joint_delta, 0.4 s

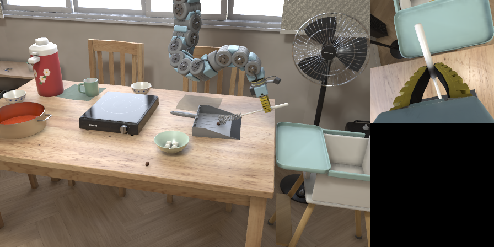R joints -59 2 18 32 48 -34 -5, 306 425 103, -1 38 -92, 100 4 0, 10. Torso joints 313. Base. Camera 1860 350 819, -87 -18 -46, -20 98 0

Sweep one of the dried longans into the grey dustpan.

R464520551496601503575494 B500500500
